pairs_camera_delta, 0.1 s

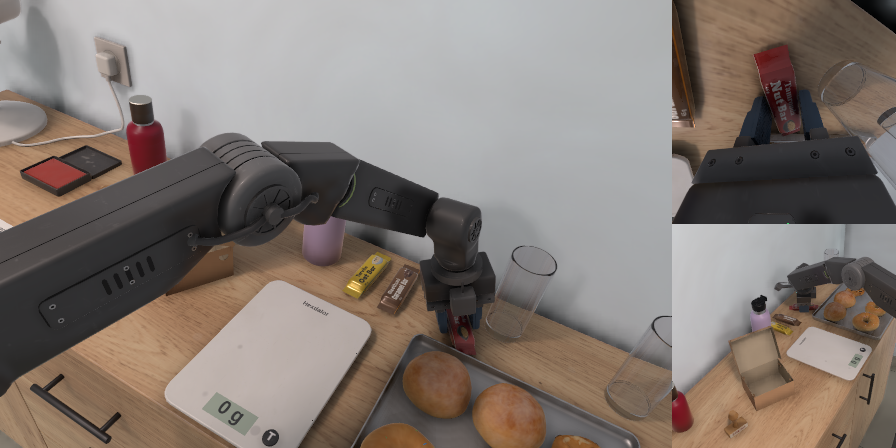R 185 141 750, 16 78 61, 99 -15 -7, 37. Camera 1340, 10 -79 -61

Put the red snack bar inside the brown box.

position x=+0 y=+0 z=+0 rotation rx=+0.1 ry=+0.0 rz=+0.0 grip=-2
